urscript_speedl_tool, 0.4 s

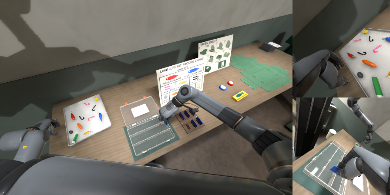R 117 608 269, -4 100 -3, -90 -5 -44, 0, tips 16 38 124, 24 51 125, 6 52 125, -13 42 57. L -545 631 218, -2 100 4, 40 4 -91, 34, tips 17 -21 123, 26 -72 124, 6 -72 124, -13 -40 66. Base. Head 6 54. Camera 729, 0 81 58, 100 0 0

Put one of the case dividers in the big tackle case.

speedl(in_tool([-0.101, 0.192, -0.004, -0.05, -0.01, -0.03]), a=5) # right
rq_move(255) # right
set_thumb([0.000, 0.000, 0.000]) # right
set_index([0.000, 0.000, 0.000]) # right
set_middle([0.000, 0.000, 0.000]) # right
set_ring([0.000, 0.000, 0.000]) # right
speedl(in_tool([0.000, 0.000, 0.000, 0.00, 0.00, 0.00]), a=5) # left
rq_move(164) # left
set_thumb([0.000, 0.000, 0.000]) # left
set_index([0.000, 0.000, 0.000]) # left
set_middle([0.000, 0.000, 0.000]) # left
set_ring([0.000, 0.000, 0.000]) # left
set_base([0.000, 0.000, 0.000])
set_head([0.00, 0.00])
